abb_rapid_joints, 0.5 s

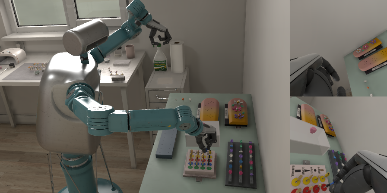R joints -35 109 45 78 126 -49 -36, 600 -471 93, 5 4 -100, 88 47 6, 0, tips 15 37 124, 16 56 126, 6 44 71. L joints 129 21 -60 96 78 -115 69, 515 83 336, 0 0 -100, -100 0 0, 7, tips 18 -31 106, 18 -63 108, 7 -43 74. Torso joints 150. Base. Camera 338 -1524 879, 4 89 -45, 99 -9 -9
T_ROB_R: MoveAbsJ [-35.1,109.1,44.6,77.7,126.4,-49.3,-36.0], vmax, fine, tool0;
T_ROB_R: g_MoveTo 0.0;
T_ROB_R: Set_thumb [15.0,36.6,124.4];
T_ROB_R: Set_index [16.0,56.0,125.9];
T_ROB_R: Set_middle [6.4,43.9,71.5];
T_ROB_L: MoveAbsJ [128.8,21.1,-59.9,96.4,77.8,-115.2,68.7], vmax, fine, tool0;
T_ROB_L: g_MoveTo 7.4;
T_ROB_L: Set_thumb [17.5,-30.6,106.3];
T_ROB_L: Set_index [17.9,-62.9,107.9];
T_ROB_L: Set_middle [6.6,-43.2,73.6];
Set_torso [149.5];
Set_base [0.0,0.0,0.0];

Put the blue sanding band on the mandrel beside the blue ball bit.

T_ROB_R: MoveAbsJ [-40.8,111.4,46.9,68.4,132.7,-51.0,-44.8], vmax, fine, tool0;
T_ROB_R: Set_thumb [15.3,40.0,123.6];
T_ROB_R: Set_index [16.2,52.5,124.9];
T_ROB_R: Set_middle [6.4,43.8,71.7];
T_ROB_L: Set_thumb [17.4,-30.4,106.5];
T_ROB_L: Set_index [18.5,-63.0,107.9];
T_ROB_L: Set_middle [6.6,-43.2,73.4];
Set_base [0.1,-0.3,0.0];
